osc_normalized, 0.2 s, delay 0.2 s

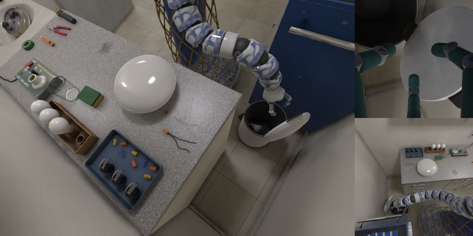R 645 -316 557, 43 -3 -90, 84 -36 41, 56, tips 0 -37 146, 31 18 147, -31 18 147. Camera 595 -805 1414, -37 18 -91, 79 58 -21

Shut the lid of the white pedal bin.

[0.146, -0.068, 0.133, 0.040, 0.005, -0.034, 0.37, 0.000, 0.000, 0.000, -0.011, -0.001, -0.003, 0.008, 0.000, -0.003]
